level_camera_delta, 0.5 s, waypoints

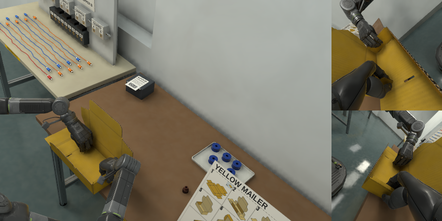R -105 1132 833, -2 100 4, -66 -4 75, 3, tips 15 38 123, 21 56 123, 4 57 123, -12 59 121, -27 60 109. L -239 1153 1006, 12 99 7, -77 5 64, 0, tips 16 -39 123, 20 -50 125, 5 -49 124, -12 -46 120, -27 -48 109. Base. Camera 1171, 8 66 75, 99 -12 0

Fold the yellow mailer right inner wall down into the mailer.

R499522499498501501497t505531484i500486494m500493497r500498499l500498500 L498512497499500502500t503468483i500521490m500506497r500502499l500500500 B500500500
